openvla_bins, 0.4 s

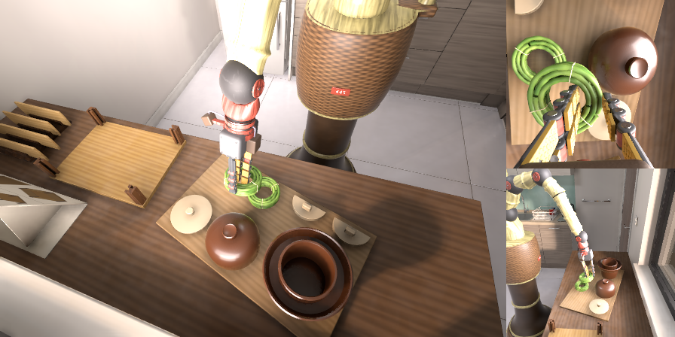R -41 35 665, -7 71 70, -44 61 -66, 30. Base. Camera 1536, -7 -57 -82

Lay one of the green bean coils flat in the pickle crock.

167 159 67 106 115 123 1 128 128 128
